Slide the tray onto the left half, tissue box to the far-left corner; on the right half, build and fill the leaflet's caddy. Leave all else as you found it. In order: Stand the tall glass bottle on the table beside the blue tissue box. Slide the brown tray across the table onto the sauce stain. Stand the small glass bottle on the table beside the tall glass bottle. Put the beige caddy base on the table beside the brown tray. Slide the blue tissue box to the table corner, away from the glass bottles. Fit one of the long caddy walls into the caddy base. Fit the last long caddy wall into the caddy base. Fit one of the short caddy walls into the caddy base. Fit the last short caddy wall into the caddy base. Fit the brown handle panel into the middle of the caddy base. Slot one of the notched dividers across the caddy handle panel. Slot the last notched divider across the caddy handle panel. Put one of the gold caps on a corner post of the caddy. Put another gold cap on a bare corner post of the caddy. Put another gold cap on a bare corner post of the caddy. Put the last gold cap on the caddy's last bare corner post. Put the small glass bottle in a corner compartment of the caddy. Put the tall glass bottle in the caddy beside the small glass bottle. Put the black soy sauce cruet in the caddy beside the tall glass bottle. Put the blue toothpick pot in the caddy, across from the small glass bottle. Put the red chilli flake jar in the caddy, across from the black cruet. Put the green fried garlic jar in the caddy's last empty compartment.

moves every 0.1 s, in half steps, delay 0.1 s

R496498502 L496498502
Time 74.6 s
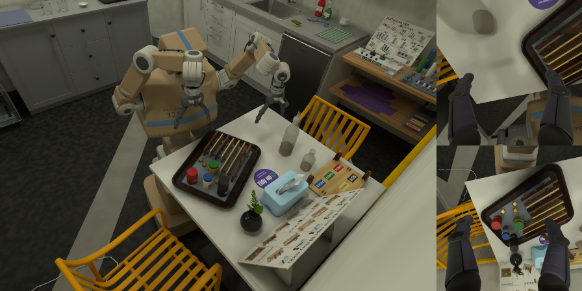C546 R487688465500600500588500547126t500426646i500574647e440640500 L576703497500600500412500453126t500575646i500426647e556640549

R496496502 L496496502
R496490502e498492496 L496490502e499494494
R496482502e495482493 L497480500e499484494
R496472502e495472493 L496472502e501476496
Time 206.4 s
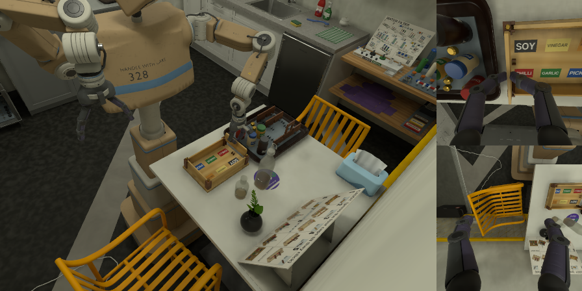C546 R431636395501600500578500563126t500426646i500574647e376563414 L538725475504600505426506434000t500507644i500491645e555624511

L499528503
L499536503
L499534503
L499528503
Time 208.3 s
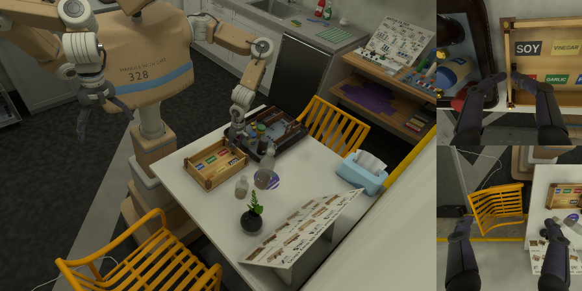C546 R431636395500600500578500563126t500426646i500574647e376563414 L538731475504600504425506434006t500511645i500488645e554628510

L515438511500490500500t500503501i500498501
L534442518498478501500t500503501i500498501
L552450526498468501500
L561458531501462502500i500499500
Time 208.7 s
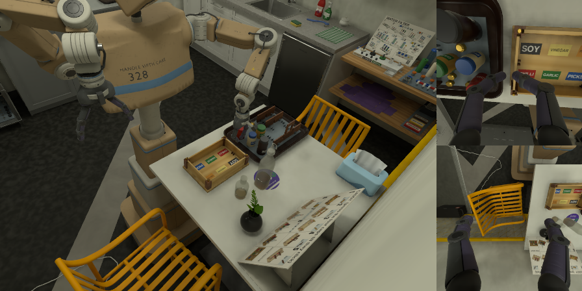C546 R430636395501600500578500563126t500426646i500574647e376563414 L544720478503600504435505424010t500514646i500487646e558621518

L563464532501460502500t500501500i500499500
L562470530500460500500
L562472530498460501500
L561474531498460501500
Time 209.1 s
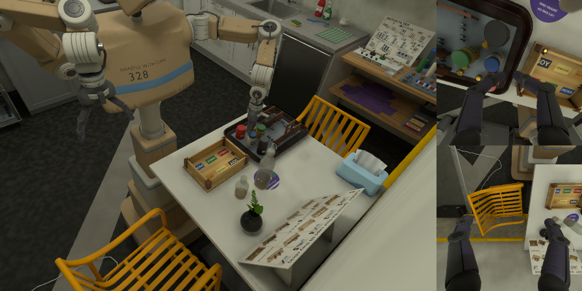C546 R431636395501600500578500563126t500426646i500574647e376563414 L558713484501600504460504409012t500515646i500486646e561618529

L561478533499460498500
L561478533499460498500
L561480531500460500500
L562480530500460500500
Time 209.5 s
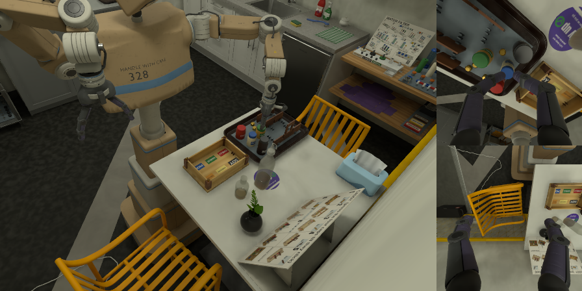C546 R431636395501600500578500563126t500426646i500574647e376563414 L571709491499600503487503401012t500515646i500486646e562617537

L562480530499460498500e501488517
L561480531499460498500
L561482531499460498500
L559484532499460498500
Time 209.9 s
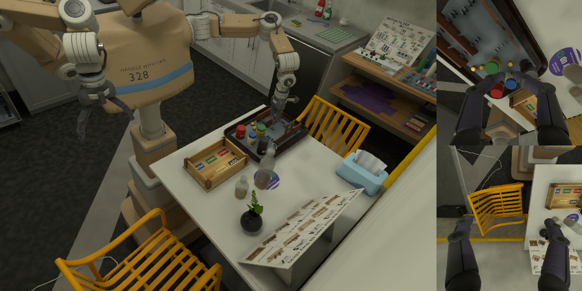C546 R431636395500600500578500563126t500426646i500574647e376563414 L584706497499600502516502401012t500515646i500486646e563615540

L559486532499460498500
L561488531499460498500
L560490529498460496500
L560492529498460496500
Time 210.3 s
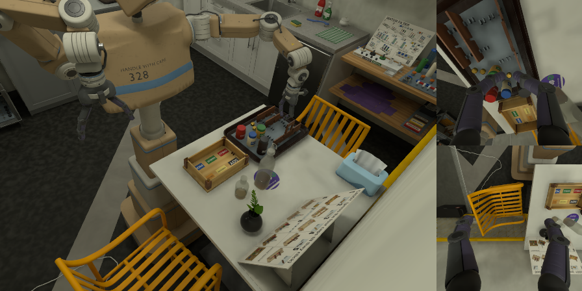C546 R431636395500600500578500563126t500426646i500574647e376563414 L597704503499600501544501410012t500515646i500486646e563616540

L557498528499462498500
L548508526501468497500
L538516519501474497500
L522522512501484497500
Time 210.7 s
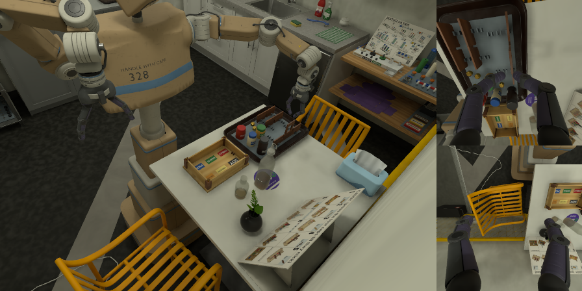C546 R431636395500600500578500563126t500426646i500574647e376563414 L608706508499600500564501423012t500515646i500486646e562620532

L508522508499492498500
L500514504
hold
L494498500
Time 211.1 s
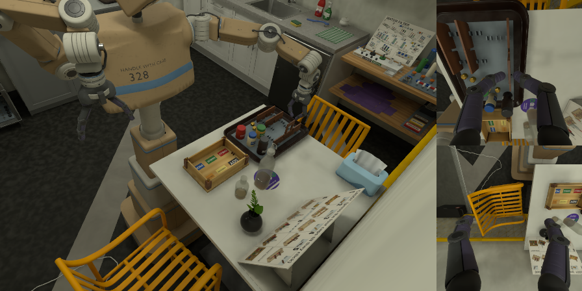C546 R431636395500600500578500563126t500426646i500574647e376563414 L610710509499600500567500425012t500515646i500486646e562623530

hold
L494498500
L494506500
L492518501
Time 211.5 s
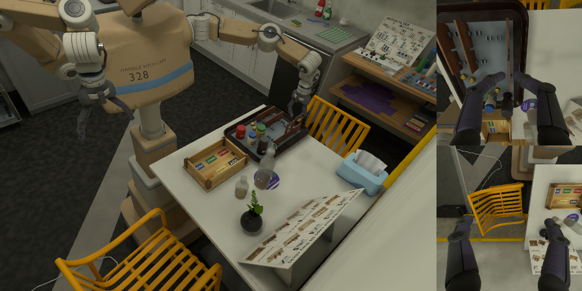C546 R431636395500600500578500563126t500426646i500574647e376563414 L610711509500600500567500425012t500515646i500486646e562624530

L492526501
L493530503
L494526500
L494518500
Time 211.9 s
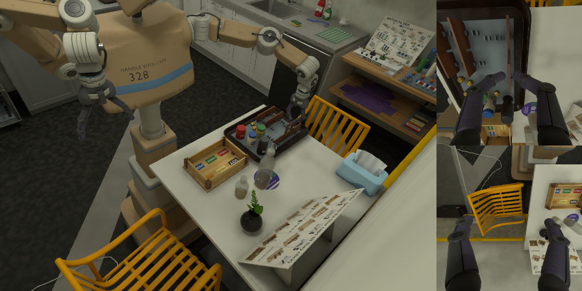C546 R431636395500600500578500563126t500426646i500574647e376563414 L610717509499600500566500425012t500515646i500486646e561628529

L496508500
hold
hold
hold
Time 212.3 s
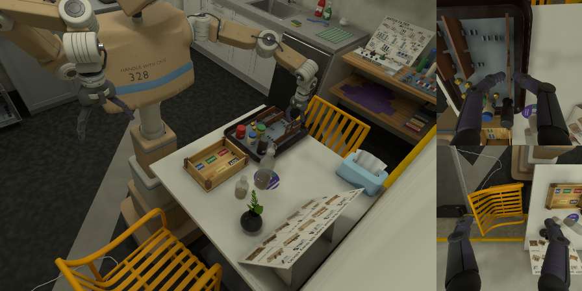C546 R431636395500600500578500563126t500426646i500574647e376563414 L610719509500600500566500425012t500515646i500486646e561629528

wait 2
L490494502
hold
L491494499
hold
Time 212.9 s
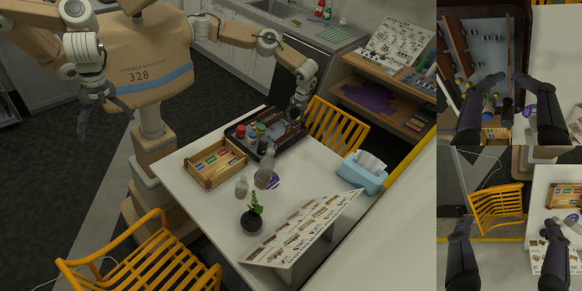C546 R431636395500600500578500563126t500426646i500574647e376563414 L609718509500600500566500425012t500515646i500486646e561629529

hold
L493496503t500497500i500503500
Lt500496500i500505500
Lt500496500
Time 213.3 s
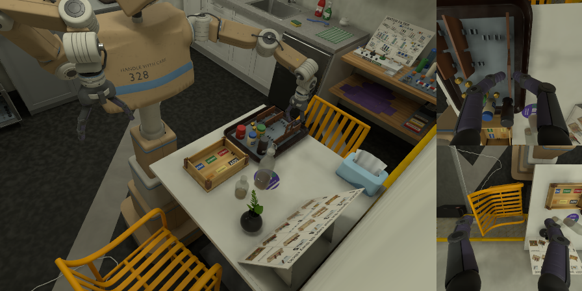C546 R431636395500600500578500563126t500426646i500574647e376563414 L609718509500600500566500425010t500513646i500487646e561628530

Lt500496500i500505500
Lt500496500i500505500
Lt500498499i500504498
Lt500488494i500519490
Lt500479488i500532480
L494494500t500475485i500536475
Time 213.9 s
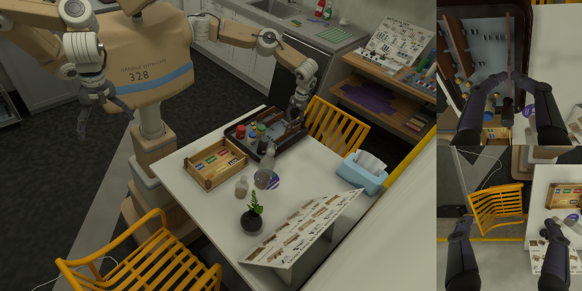C546 R431636395500600500578500563126t500426646i500574647e376563414 L609718509500600500566500425001t500509645i500492646e561628530

L494482500i500535476
L494464500t500475485i500535476
L492440501
L489422500
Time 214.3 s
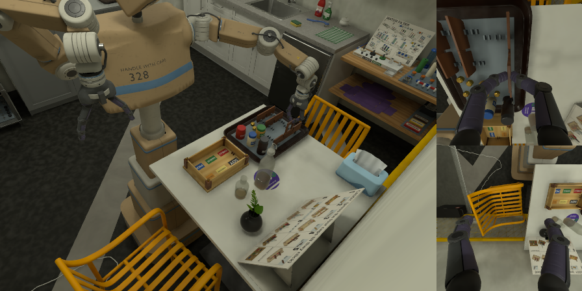C546 R431636395500600500578500563126t500426646i500574647e376563414 L609714509500600500566500425000t500508645i500492646e562624532

L478406494
L465398484
L446410475e496436521
L429426465e492436518
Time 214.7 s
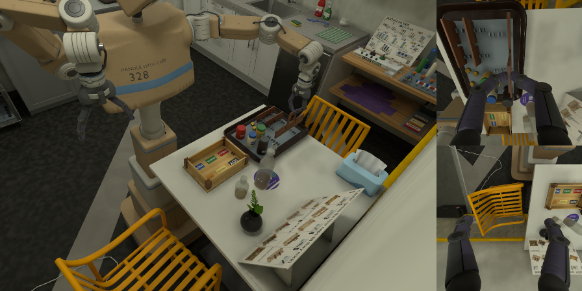C546 R431636395500600500578500563126t500426646i500574647e376563414 L605696506501600499566499425000t500508645i500492646e562612538

L413454458e493452509
L404476451502500504500e494472496
L400490448502500504500e494478485
L400496447e494482476
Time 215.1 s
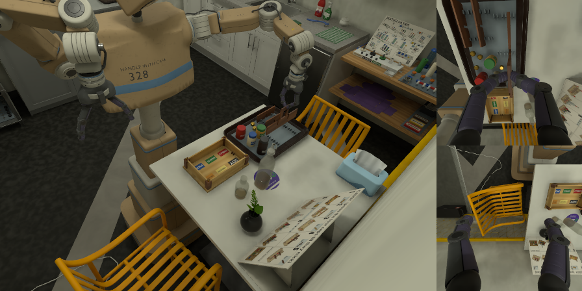C546 R431636395500600500578500563126t500426646i500574647e376563414 L589688497500600500566500425000t500508645i500492646e561604541

L397500445e494488470
L397500445502500504500
L400500446
L397500445e488486444
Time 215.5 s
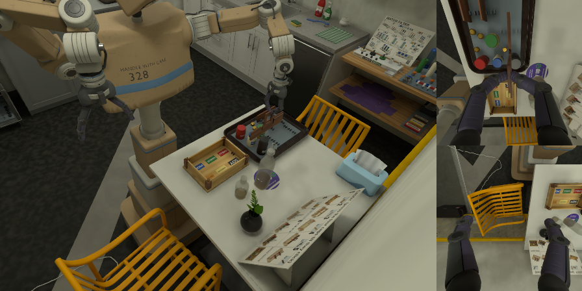C546 R431636395500600500578500563126t500426646i500574647e376563414 L569688486500600501566501425000t500508645i500492646e559602534

L400502446e484484442
L398502447500500504500e481490434
L400504448e478498431
L400506446
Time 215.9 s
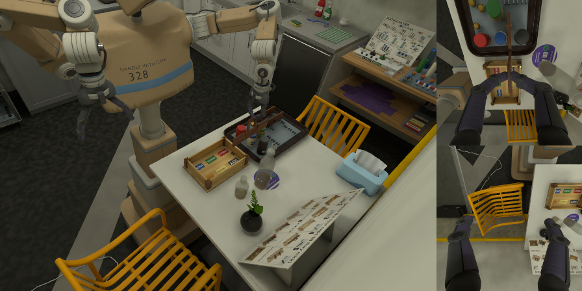C546 R431636395500600500578500563126t500426646i500574647e376563414 L549689475498600502566502425000t500508645i500492646e556599522

L402508448
L402512448501500502500
L408518452
L417524457499500503500
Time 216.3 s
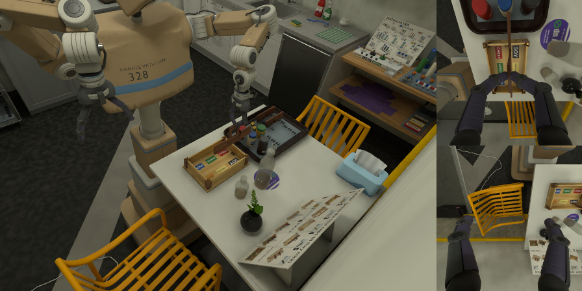C546 R431636395500600500578500563126t500426646i500574647e376563414 L529692464498600503566503425000t500508645i500492646e548601506

L437532468499500503500
L459536480
L482536494
L494530500
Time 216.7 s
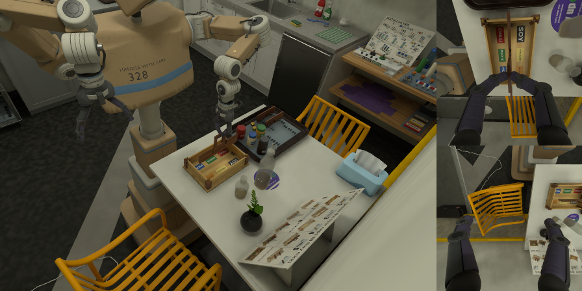C546 R430636395501600500578500563126t500426646i500574647e376563414 L517699457497600503566504425000t500508645i500492646e544607497

L500518504
hold
hold
hold
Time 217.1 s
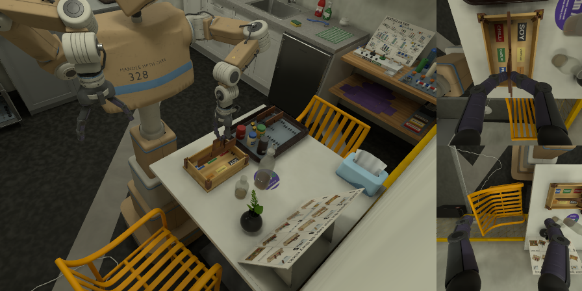C546 R431636395501600500578500563126t500426646i500574647e376563414 L517702457497600502566504425000t500508645i500492646e544608497

hold
hold
L502498504
L503498503
L503498503
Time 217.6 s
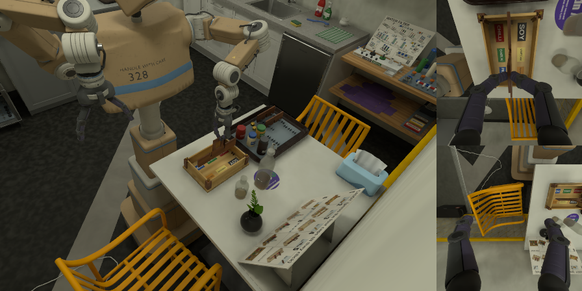C546 R430636395501600500578500563126t500426646i500574647e376563414 L517702457497600502566504425000t500508645i500492646e544608497

L502498504
hold
hold
L499488503
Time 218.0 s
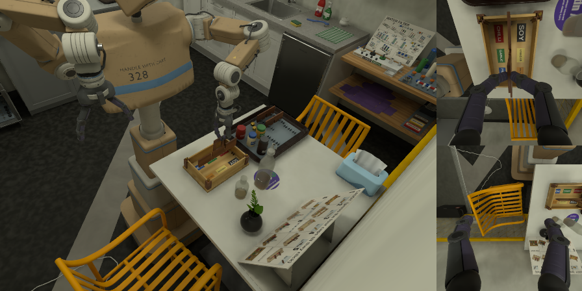C546 R430636395501600500578500563126t500426646i500574647e376563414 L518702457497600502566504425000t500508645i500492646e544608497

L499480503
L499482503
hold
hold
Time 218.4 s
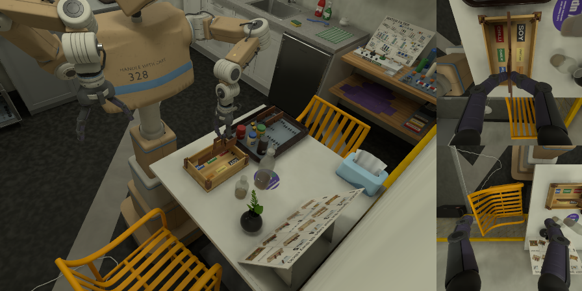C546 R430636395501600500578500563126t500426646i500574647e376563414 L518700457497600502566504425000t500508645i500492646e544607498

hold
L500500504497500503500
L498502505493500505500
L499502507492500508500
L500500506492498508500
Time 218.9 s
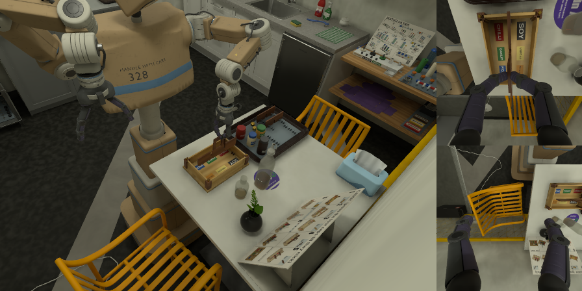C546 R430636395501600500578500563126t500426646i500574647e376563414 L517701458494600499566504425000t500508645i500492646e547608501

L500502504492498508500
L500502504493500505500
hold
L497498503
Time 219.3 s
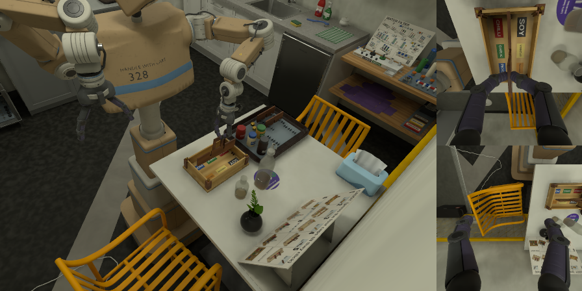C546 R431636395501600500578500563126t500426646i500574647e376563414 L517701458490599495566503425000t500508645i500492646e549609504

hold
hold
L499498503502500499500
L499500503505500496500
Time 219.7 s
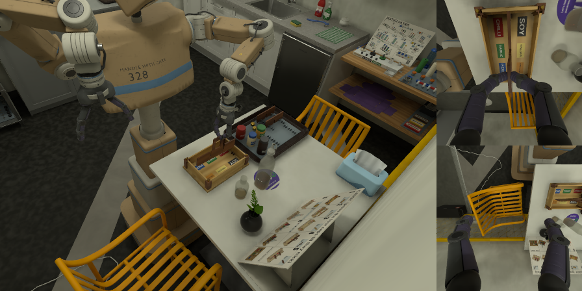C546 R431636395501600500578500563126t500426646i500574647e376563414 L517701458490599495567503425000t500508645i500492646e549609503

L499500503506500493500
L498500501506500493500
L498500501504500494500
L497502503504500494500
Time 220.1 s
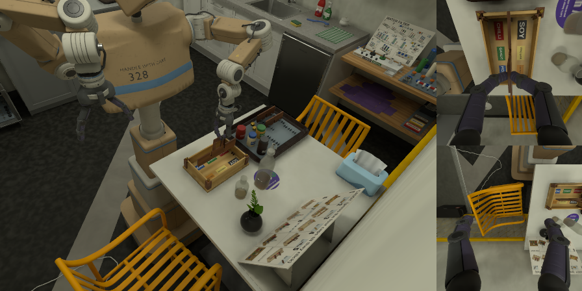C546 R430636395501600500578500563126t500426646i500574647e376563414 L517702458494600499567503426000t500508645i500492646e546609500

L497508503e487502484
L499516503e494506490
L501520502
L500522504
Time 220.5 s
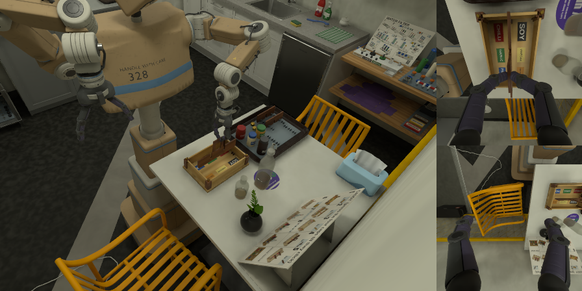C546 R430636395501600500578500563126t500426646i500574647e376563414 L517705458496600501567503426000t500508645i500492646e545610498

L500516504
L499512503
hold
hold
